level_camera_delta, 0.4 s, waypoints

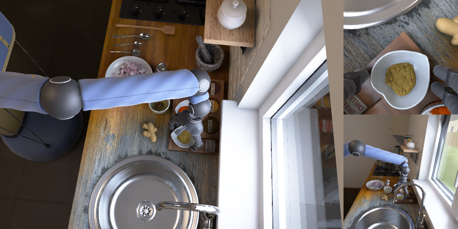R 81 1263 372, -14 98 -12, -62 0 78, 107, tips 0 -65 177, 15 64 178, -15 64 178. Base. Camera 2214, 2 94 35, 100 -2 0

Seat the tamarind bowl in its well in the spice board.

R487462505498486501502t500499500i500501500m500500500
